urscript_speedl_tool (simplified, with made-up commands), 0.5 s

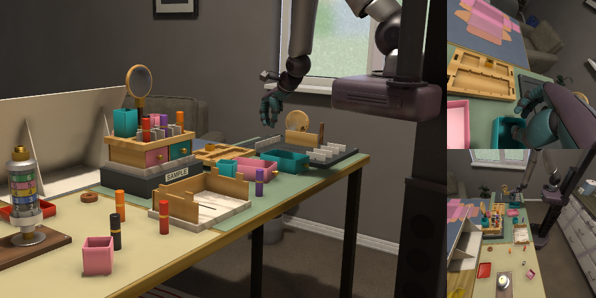R 157 305 1601, -5 100 3, -44 -5 90, 19, tips 15 30 124, 23 63 125, 6 63 126, -10 41 66, -21 39 59. Base. Camera 452, 0 24 97, 100 -1 0

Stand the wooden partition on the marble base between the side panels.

speedl(in_tool([-0.146, 0.121, 0.005, 0.00, -0.06, 0.71]), a=5)
rq_move(206)
set_thumb([0.000, 0.000, 0.000])
set_index([0.000, 0.000, 0.000])
set_middle([0.000, 0.000, 0.000])
set_ring([0.000, 0.000, 0.000])
set_little([0.000, 0.000, 0.000])
set_base([0.000, 0.000, 0.000])
